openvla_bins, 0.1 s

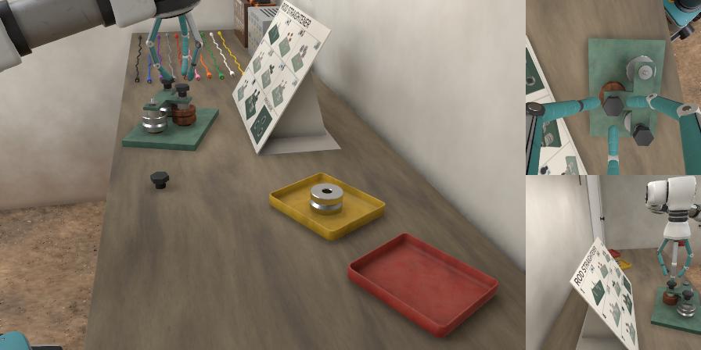R -191 -235 1157, 0 89 45, -80 -27 53, 43, tips 0 -28 199, 24 14 199, -24 14 200. Base. Camera 465, 0 -89 -46

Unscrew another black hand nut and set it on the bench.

128 128 128 128 128 128 63 128 128 128 128 128 128 128 128 128 128 128 128
